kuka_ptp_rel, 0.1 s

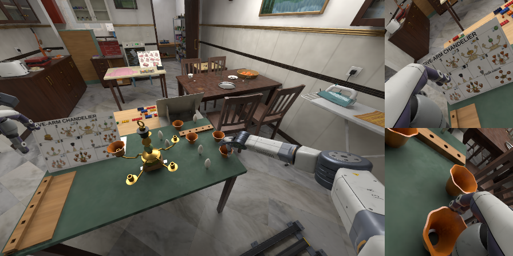R joints 69 37 -95 72 50 -38 48, 680 -218 837, 0 0 -100, 99 14 0, 76, tips 15 2 125, 24 95 125, 6 91 125, -10 40 64, -21 39 58. L joints 125 98 -102 113 65 -82 42, 449 551 1178, 8 4 -100, -86 -50 -9, 96, tips 15 10 124, 24 -101 126, 6 -104 125, -10 -40 66, -22 -39 59. Torso joints 757. Base. Head 0 40. Camera 135 0 1479, 77 0 -64, 0 -100 0

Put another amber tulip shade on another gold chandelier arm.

R: PTP_REL {A1 0.73, A2 0.59, A3 0.29, A4 1.17, A5 0.44, A6 -0.99, A7 -0.20}
R: GRIP(60.2)
R: SET_index({index_x -0.2, index_y -1.3, index_z -0.9})
R: SET_middle({middle_x -0.2, middle_y -0.9, middle_z -1.2})
R: SET_ring({ring_x 0.0, ring_y 0.0, ring_z -1.7})
